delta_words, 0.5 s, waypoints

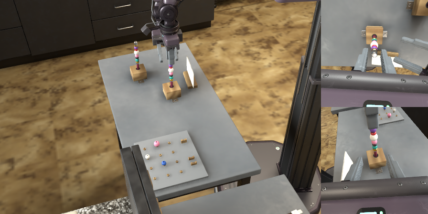R -18 943 1327, 9 50 -86, -99 0 -11, 50. L -11 893 1252, 0 100 0, -20 0 98, 26. Base. Camera 1067, -4 67 74, 100 5 0

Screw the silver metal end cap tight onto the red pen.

R right 0 L up 43 tipaway 0 open 24 B500500500
